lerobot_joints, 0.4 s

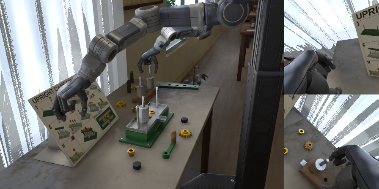R joints 73 55 -108 117 21 -70 58, 438 -213 188, 0 0 -100, 100 -7 0, 61, tips 15 8 125, 24 85 125, 6 85 125, -10 40 66, -21 39 59. L joints -3 84 99 69 -58 -55 -54, 589 485 252, 0 0 -100, -91 -42 0, 45, tips 15 -17 125, 24 -76 126, 6 -76 125, -10 -41 66, -21 -39 59. Torso joints 679. Base. Camera 241 1200 622, 15 -91 -37, -99 -15 -3
{"right_j1.pos": 72.9, "right_j2.pos": 55.3, "right_j3.pos": -107.6, "right_j4.pos": 116.8, "right_j5.pos": 20.8, "right_j6.pos": -70.4, "right_j7.pos": 57.8, "right_grip.pos": 64, "right_thumb_x.pos": 15.3, "right_thumb_y.pos": 8.4, "right_thumb_z.pos": 124.5, "right_index_x.pos": 24.1, "right_index_y.pos": 84.9, "right_index_z.pos": 125.3, "right_middle_x.pos": 6.4, "right_middle_y.pos": 84.9, "right_middle_z.pos": 125.4, "right_ring_x.pos": -9.8, "right_ring_y.pos": 40.2, "right_ring_z.pos": 66.0, "right_little_x.pos": -21.0, "right_little_y.pos": 39.4, "right_little_z.pos": 59.3, "left_j1.pos": -3.3, "left_j2.pos": 84.2, "left_j3.pos": 98.7, "left_j4.pos": 69.3, "left_j5.pos": -57.7, "left_j6.pos": -54.5, "left_j7.pos": -54.1, "left_grip.pos": 46, "left_thumb_x.pos": 15.4, "left_thumb_y.pos": -16.6, "left_thumb_z.pos": 124.6, "left_index_x.pos": 23.7, "left_index_y.pos": -75.9, "left_index_z.pos": 125.7, "left_middle_x.pos": 6.4, "left_middle_y.pos": -76.4, "left_middle_z.pos": 125.1, "left_ring_x.pos": -9.7, "left_ring_y.pos": -40.6, "left_ring_z.pos": 65.6, "left_little_x.pos": -21.4, "left_little_y.pos": -39.2, "left_little_z.pos": 59.5, "t1.pos": 678.6, "forward.pos": 0.0, "left.pos": 0.0, "turn_left.pos": 0.0}

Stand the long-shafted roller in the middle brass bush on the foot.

{"right_j1.pos": 86.3, "right_j2.pos": 61.4, "right_j3.pos": -109.0, "right_j4.pos": 109.8, "right_j5.pos": 29.9, "right_j6.pos": -56.3, "right_j7.pos": 47.8, "right_grip.pos": 64, "right_thumb_x.pos": 15.4, "right_thumb_y.pos": 8.3, "right_thumb_z.pos": 124.5, "right_index_x.pos": 24.1, "right_index_y.pos": 85.1, "right_index_z.pos": 125.3, "right_middle_x.pos": 6.3, "right_middle_y.pos": 85.1, "right_middle_z.pos": 125.5, "right_ring_x.pos": -9.9, "right_ring_y.pos": 40.1, "right_ring_z.pos": 66.0, "right_little_x.pos": -20.7, "right_little_y.pos": 39.4, "right_little_z.pos": 59.4, "left_j1.pos": -3.3, "left_j2.pos": 84.2, "left_j3.pos": 98.7, "left_j4.pos": 69.3, "left_j5.pos": -57.7, "left_j6.pos": -54.5, "left_j7.pos": -54.0, "left_grip.pos": 47, "left_thumb_x.pos": 15.3, "left_thumb_y.pos": -16.9, "left_thumb_z.pos": 124.5, "left_index_x.pos": 23.6, "left_index_y.pos": -75.9, "left_index_z.pos": 125.3, "left_middle_x.pos": 6.3, "left_middle_y.pos": -76.8, "left_middle_z.pos": 125.0, "left_ring_x.pos": -9.8, "left_ring_y.pos": -40.3, "left_ring_z.pos": 65.7, "left_little_x.pos": -21.3, "left_little_y.pos": -39.2, "left_little_z.pos": 59.0, "t1.pos": 678.8, "forward.pos": -0.1, "left.pos": 0.1, "turn_left.pos": 0.0}
